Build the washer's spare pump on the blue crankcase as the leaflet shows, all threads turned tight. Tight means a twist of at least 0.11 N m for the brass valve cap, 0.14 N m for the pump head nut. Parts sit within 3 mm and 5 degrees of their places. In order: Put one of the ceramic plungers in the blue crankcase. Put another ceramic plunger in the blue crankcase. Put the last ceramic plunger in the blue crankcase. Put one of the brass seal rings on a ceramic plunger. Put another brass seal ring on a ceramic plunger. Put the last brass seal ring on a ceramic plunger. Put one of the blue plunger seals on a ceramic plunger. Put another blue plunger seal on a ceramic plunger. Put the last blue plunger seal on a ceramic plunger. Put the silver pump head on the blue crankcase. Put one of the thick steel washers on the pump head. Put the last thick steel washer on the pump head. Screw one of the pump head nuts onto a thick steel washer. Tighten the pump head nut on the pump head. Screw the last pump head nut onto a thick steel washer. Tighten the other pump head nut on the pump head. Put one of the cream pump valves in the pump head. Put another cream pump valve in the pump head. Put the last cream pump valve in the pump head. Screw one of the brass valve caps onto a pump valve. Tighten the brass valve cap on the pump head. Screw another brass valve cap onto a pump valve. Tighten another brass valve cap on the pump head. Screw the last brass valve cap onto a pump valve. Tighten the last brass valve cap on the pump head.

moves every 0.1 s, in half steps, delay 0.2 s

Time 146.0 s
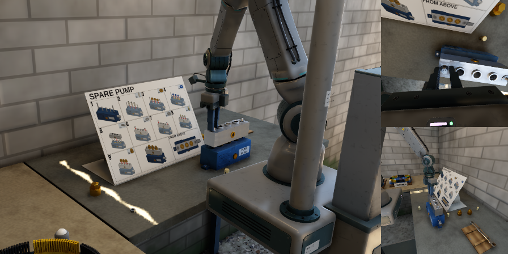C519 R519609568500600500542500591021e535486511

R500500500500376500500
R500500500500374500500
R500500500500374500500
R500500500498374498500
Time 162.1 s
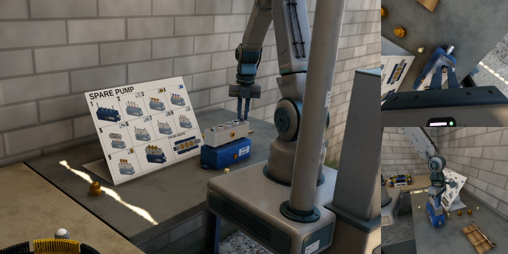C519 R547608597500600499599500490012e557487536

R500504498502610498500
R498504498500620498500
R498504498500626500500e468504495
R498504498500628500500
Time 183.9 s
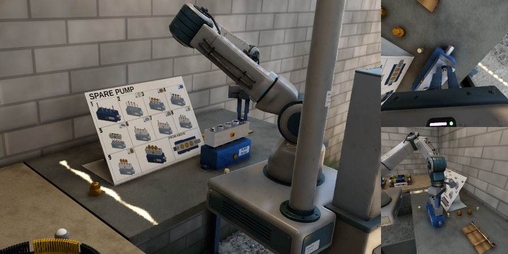C519 R548609597501600500599499489012e497521530

hold
hold
hold
R500500500500500500500
hold
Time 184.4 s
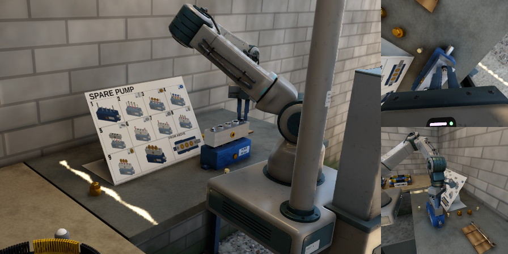C519 R548609597501600500599499488012e497522530

hold
hold
R500500500500500500500
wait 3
R500500500500498500510
R500500500500498500509
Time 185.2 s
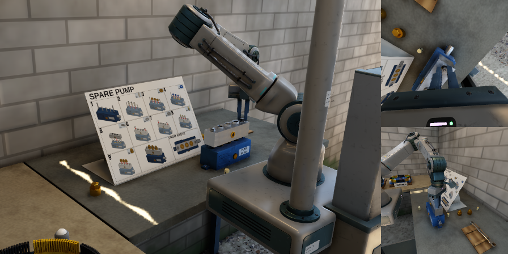C519 R548609597501600500599499488012e497522530

R500500500500494500500
R500498498498462502500
R498496498498424502500
R498496498498394500500
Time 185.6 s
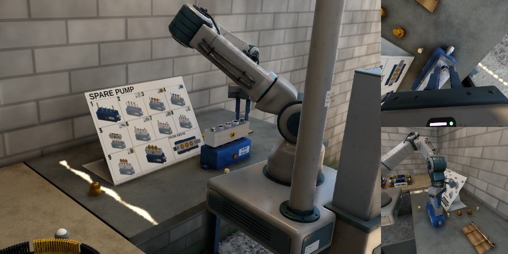C519 R547609597501600500600499491021e497521530

R500498500498382500500e540452496
R500500500498376500500
R502500502500374500500
R500500500500374500500
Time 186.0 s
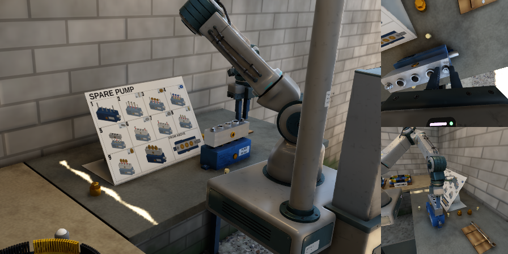C519 R547609597500600499581500559021e504513530

R502500500500376500500e552456502
R500500500498376498500
R500500500498376498500
R500500500498374500500
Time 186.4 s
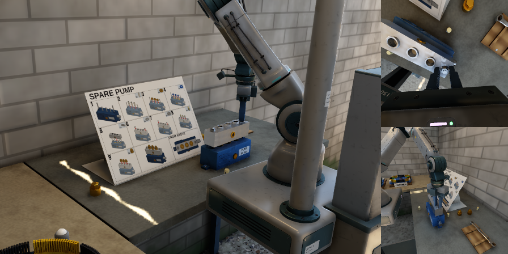C519 R547609597500600500507500600021e515503530

R502500500498374500500
R502500500500376500500e554472505
R500500500500376500500
R500500500498376500500
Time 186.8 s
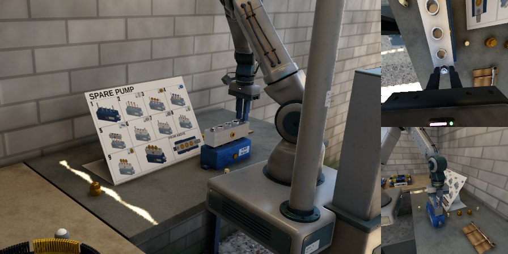C519 R547609597500600500429500570021e526496531

R502500500498374500500
R502500500498374500500e540486506
R500500498500376500500
R498502500500376500500
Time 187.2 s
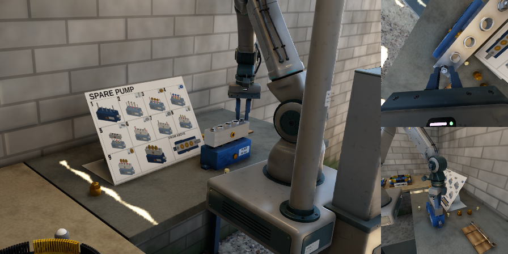C519 R547609597500600500400500491021e536491533

R500502500500376500500
R502500500498374500500
R500500500498374500500
R500500500500374500500e524496505
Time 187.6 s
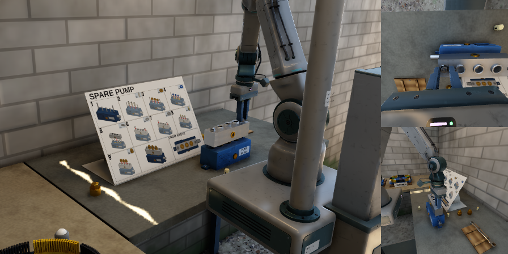C519 R547609597500600500442500419021e544489534

R500500500500376500500
R500500498500376500500
R500500500498376500500
R502500500498374500500
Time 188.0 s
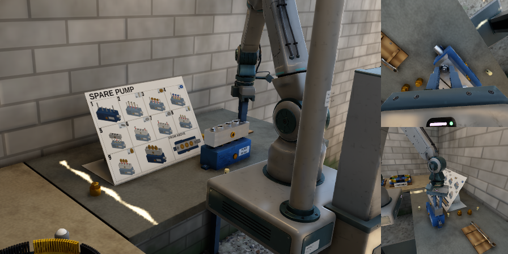C519 R547609597500600500524500403021e550488535

R500500500500376500500
R500500500500386500500
R500500500500402500500
R500500502500438500500
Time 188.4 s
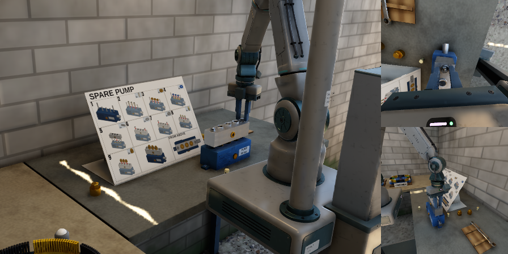C519 R547609597500600500589500454021e555487536

R500500500500474502500
hold
R500500500500500500500
hold
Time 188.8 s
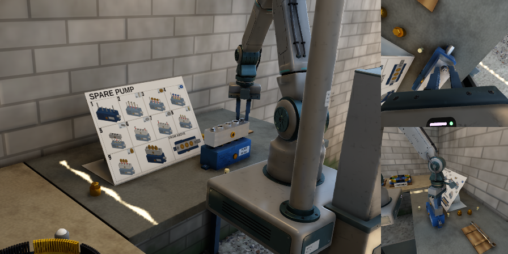C519 R547609597500600500599500490021e558487537

hold
R500500500500500500479
hold
hold
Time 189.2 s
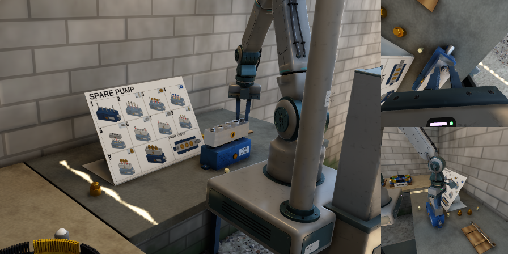C519 R547609597500600500599500490021e558487537

hold
R498500500500518500500e490502496
R498500500500554500500
R498500500500590500500
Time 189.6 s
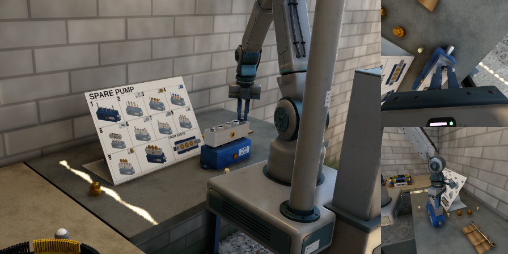C519 R547609597500600500599500489012e558487537

R498500500500612500500
R498500500500622500500
R498500500502626500500
R498500500502626500500e468502493
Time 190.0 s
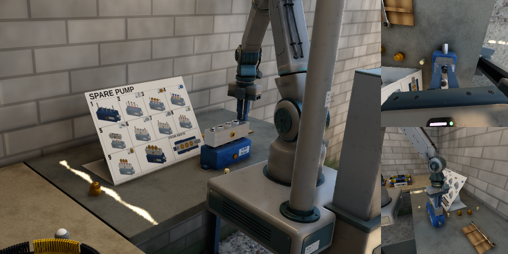C519 R547609597500600499575500433012e555488536

R498500500502626500500
R498500500500624500500
R498500500500624500500
R496500500502626500500
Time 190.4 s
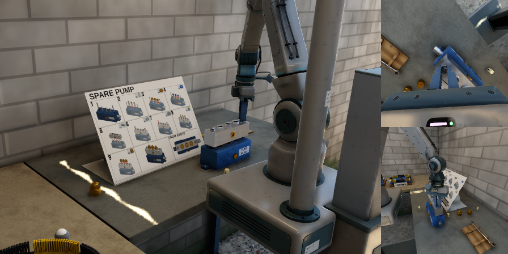C519 R547609597500600500498500400012e549488535

R496498500502626500500
R496498500502624500500e462510492
R496498500502624502500
R496498500502626500500
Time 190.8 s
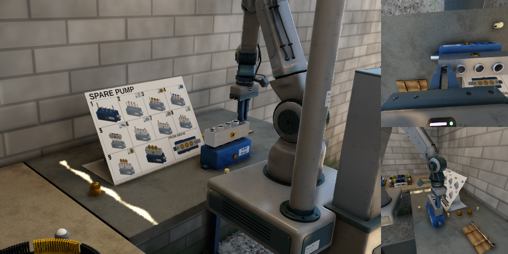C519 R547609597500600499423500437012e544489534

R496498500502626500500
R496498500502624500500e452518492
R496498500502624502500
R496498500502624502500
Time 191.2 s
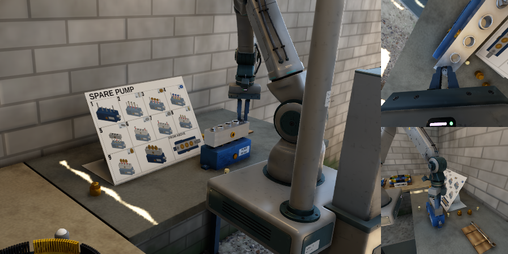C519 R547609597500600499401500517012e536492533

R496496500502624502500e444526493
R496496500502624500500
R496496500502626500500
R496496500502626500500
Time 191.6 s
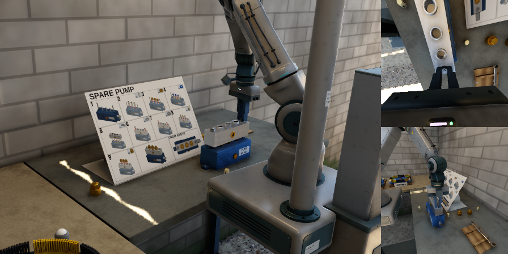C519 R547609597500600499448500586012e526496531

R496496500502624502500
R496496500502624502500e444546495
R496496500502624502500
R496496500502622500500
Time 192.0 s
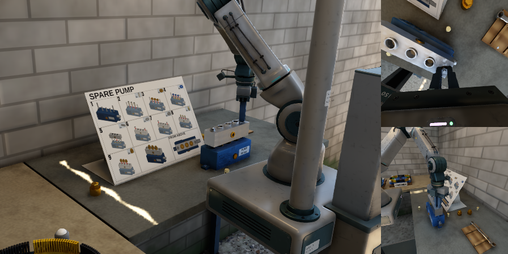C519 R547609597500600499531500595012e514503530

R496496498502614500500
R494496498502598500500
R494496498502578502500e470534499
R494496498500560502500
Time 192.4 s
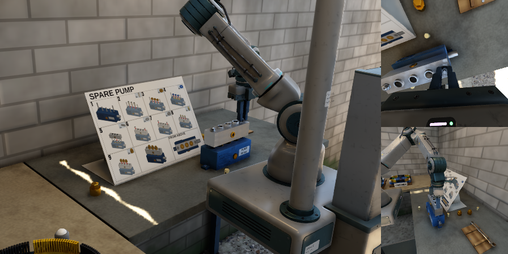C519 R548609597500600500590500543012e504513530

R494496498500552502500
R494496498500548502500
R494496498500548502500
R494496498500540502500
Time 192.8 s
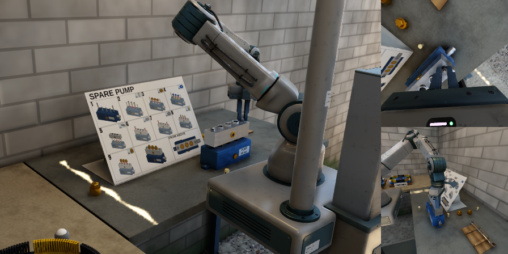C519 R548610597500600500600500502012e499519530

R494496498500524502500
hold
hold
R498500500500500500500
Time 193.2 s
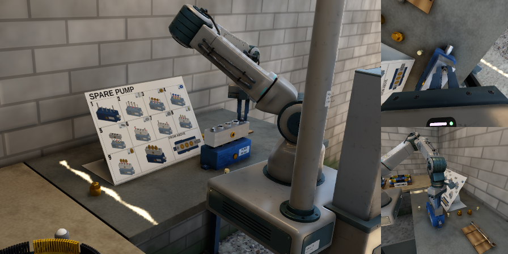C519 R548610597500600500598500480012e497522531

hold
hold
hold
R500500500500500500500
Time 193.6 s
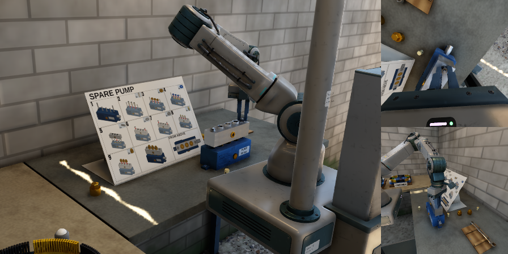C519 R548610597501600500598499479012e497522531

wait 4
R500500500500500500511
hold
hold
R500500500
hold
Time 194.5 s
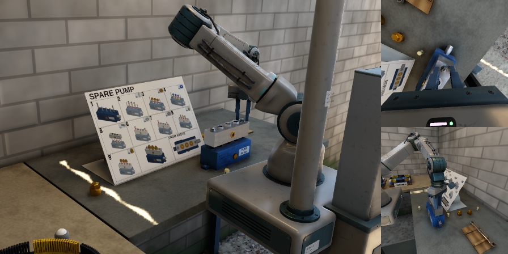C519 R548610597501600500598500479023e497522531

hold
R494480500
R486462503498498502500
R465456512498488502500
R447468524500474500500
R431490533500448498500
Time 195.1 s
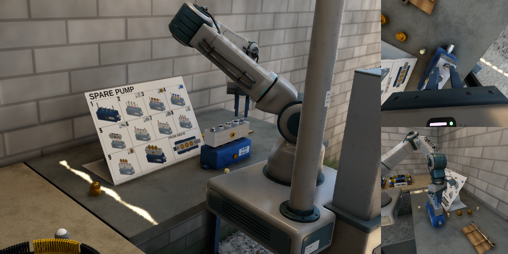C519 R546605597500600500598500480023e497521529

R430512535500424500506
R441536531498408500500e507498512
R457554524500406500500e507502520
R469574515500408500500e503510526
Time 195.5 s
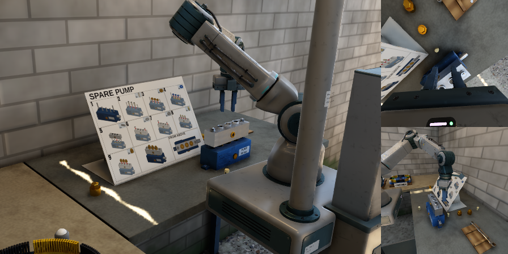C519 R533604603500600500598500520029e498519527

R476586511500416500500e503514532
R488590507500442500500e498526534
R494584504500472502500e493532532
R500564500500492502500
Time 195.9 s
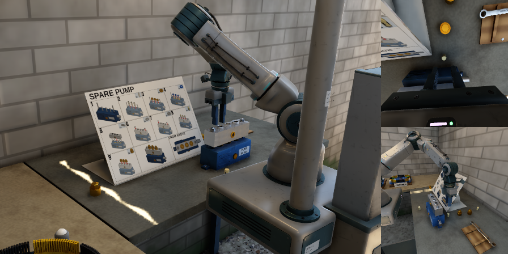C519 R527619606501600500569500572029e498521532

R500544500
R500522500
hold
hold
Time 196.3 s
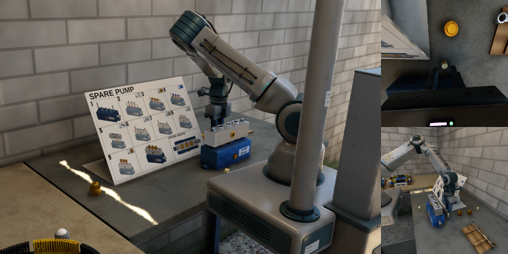C519 R526631607500600500564500577029e497526537

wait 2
R502512498500508500500
R502526498500516500500
R502534498500516498500
R500530498500512500500
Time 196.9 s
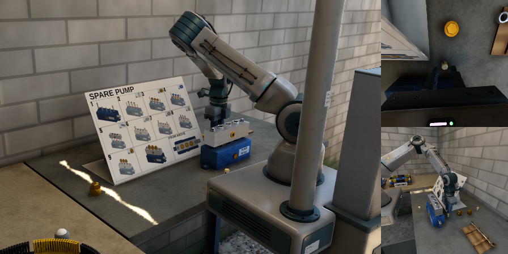C519 R526632607500600500565500576029e497527538

R500518498
R502508500
hold
hold
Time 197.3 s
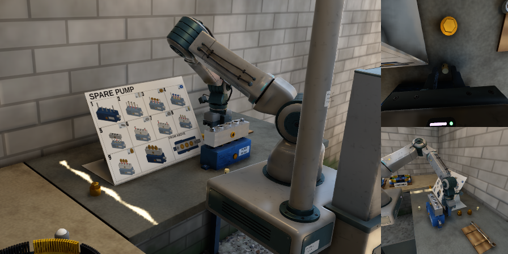C519 R526637606500600500572500570029e496530540

R500500500500500500478
hold
hold
hold
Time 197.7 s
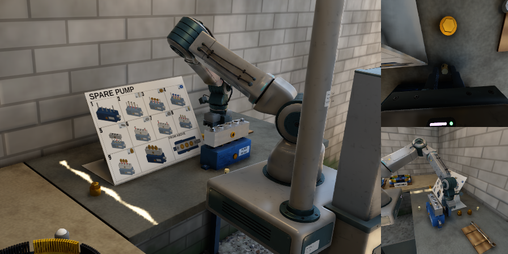C519 R527638606500600500572500570015e496531540

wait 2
R500482500
R500458500500498500500
R502426498500486500500
R506406494500468498500e518444463
R510404490500442498500e528434463
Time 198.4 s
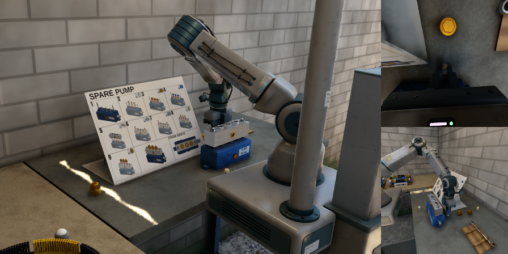C519 R526634606500600500571500570014e496528538

R511414485500420498500e540430466
R515428483498406500500e551428472
R517436481498404500500
R519442477498404498500
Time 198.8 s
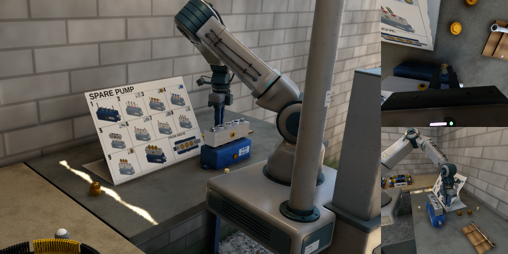C519 R528616604500600501542499591014e502516531

R521446473498404498500
R528446465498404498500
R534446460498410500500
R538452458500430500500
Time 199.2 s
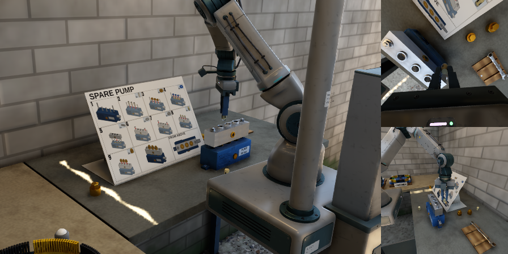C519 R532604600500600500477500597014e514502526

R534464460500454500500e556458461
R523488471500478498500e529478477
R511506483498492498500e508494494
R504512496e498502502
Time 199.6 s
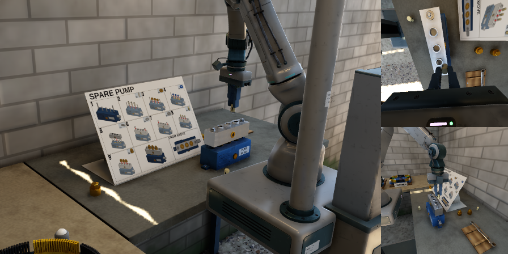C519 R539595592499600501433499574014e529490518

R502506500
hold
hold
R502518500
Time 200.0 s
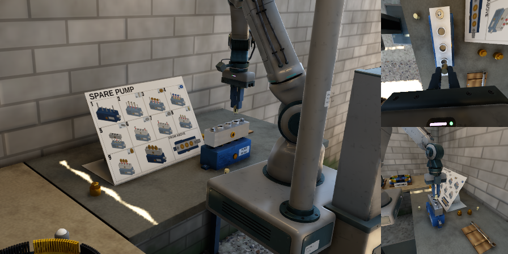C519 R540596590500600500430500572014e530489517

R504534500
R502544500
R500540500
R500538500
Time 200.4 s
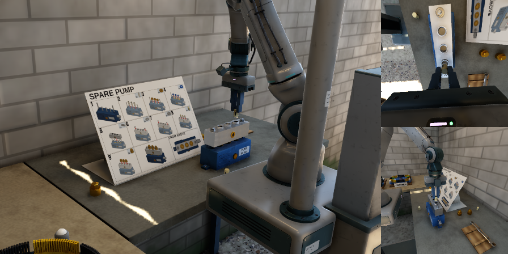C519 R540600590500600500430500572014e529490519

R500534500
R500538500
R500540498
R500530498
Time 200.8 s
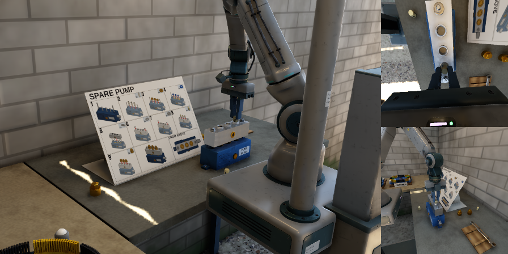C519 R540606590500600500430500572014e527492523

hold
hold
R500510498498500500511
R500502498
hold
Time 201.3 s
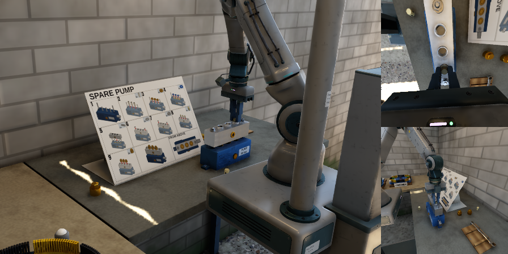C519 R540608590500600500430500572014e526493524

R500494498
hold
R500498500
hold
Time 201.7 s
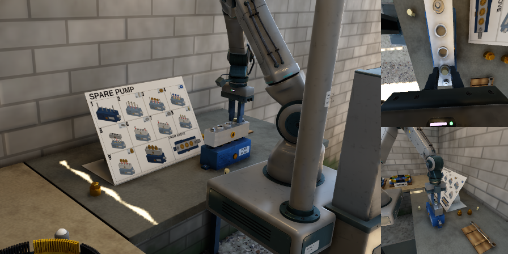C519 R540609590500600500430500572025e526493524

hold
hold
R498480500
R498462494
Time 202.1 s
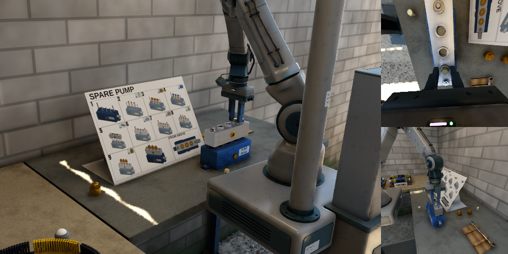C519 R540608590500600500430500572025e526493524

R491454470502500498500e519474445
R485462445504504496500
R478486421511512487500e536468408
R476510407517522481500e536474404
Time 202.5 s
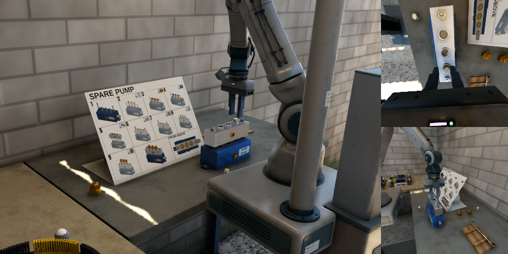C519 R539602586501600500430500572025e529490519

R473532397523530471500e491498396
R471544393526538463504e416542374
R471562395526540457500
R475578399524538459500
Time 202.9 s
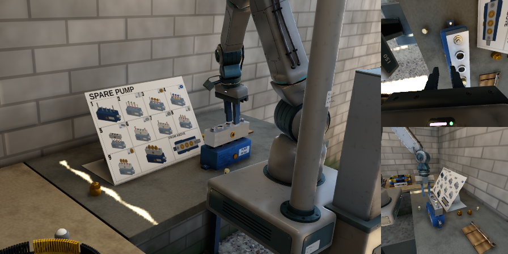C519 R535604568517598511443501582027e534486500

R486592423517530469500
R494594450509518482500
R497580476502508492500
R498558492
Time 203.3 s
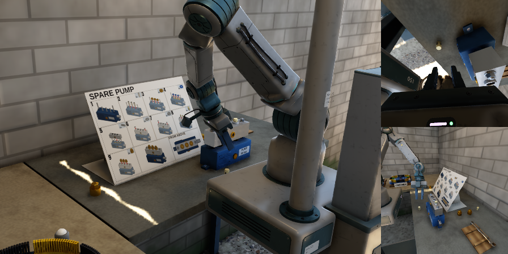C519 R532620550545587518464499593029e507506475

R500532498
hold
R500502500
hold
